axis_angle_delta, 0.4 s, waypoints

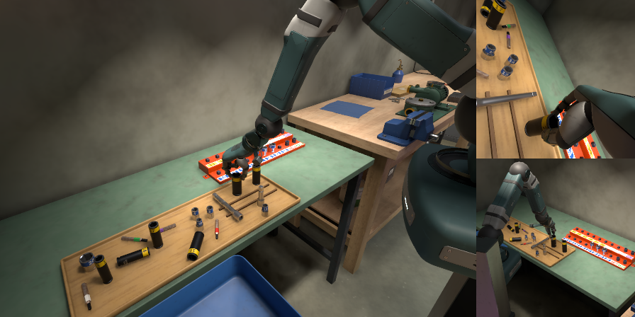R 608 -64 82, 2 -19 -98, 99 12 0, 17, tips 16 25 124, 16 69 125, 6 44 65. Base. Camera 239 556 554, 44 -75 -49, -87 -49 -3

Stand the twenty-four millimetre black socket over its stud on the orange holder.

position: -0.1 0.1 -0.3; rotation: -0.58 -0.14 0.80 8.6; gripper: 0.2; thumb: 0.0 0.7 -0.1; index: 0.1 -0.7 -0.2; middle: 0.0 0.1 -0.2
